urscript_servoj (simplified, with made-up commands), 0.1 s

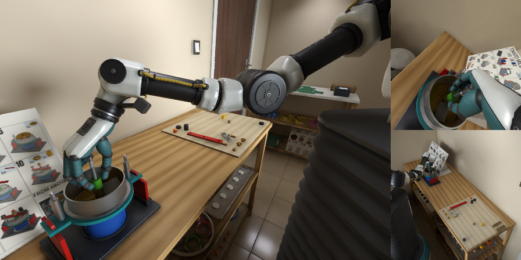R joints 55 -6 48 20 -75 -41, 673 -95 148, -1 -1 -100, 71 71 -1, 21, tips 15 29 124, 24 64 125, 6 65 125, -10 42 56, -22 42 51. Torso joints 389. Base. Camera 492 265 425, -11 -90 -41, -99 11 2
servoj([0.9587, -0.1108, 0.8460, 0.3431, -1.3038, -0.7227])
rq_move(200)
set_thumb([0.015, 0.029, 0.124])
set_index([0.024, 0.064, 0.125])
set_middle([0.006, 0.065, 0.125])
set_ring([-0.010, 0.042, 0.056])
set_little([-0.022, 0.042, 0.051])
set_torso([0.389])
set_base([0.000, 0.000, 0.0000])

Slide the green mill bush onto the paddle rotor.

servoj([0.9588, -0.1106, 0.8529, 0.3426, -1.3100, -0.7204])
rq_move(171)
set_thumb([0.015, 0.023, 0.125])
set_index([0.024, 0.070, 0.125])
set_middle([0.007, 0.070, 0.125])
set_ring([-0.010, 0.041, 0.060])
set_little([-0.022, 0.041, 0.054])
set_base([0.000, 0.000, 0.0001])
